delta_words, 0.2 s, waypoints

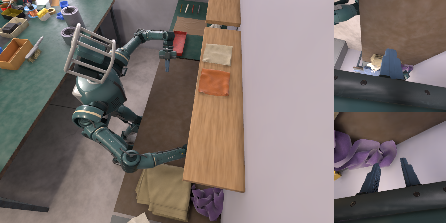R 234 1062 234, 58 67 -46, 62 0 78, 40. L 0 899 886, -4 82 -57, 100 0 -8, 0. Base. Camera 1929, 0 85 53, 100 0 0

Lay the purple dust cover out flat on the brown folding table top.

R right 0 tipaway 0 L right 0 open 1 B500500500
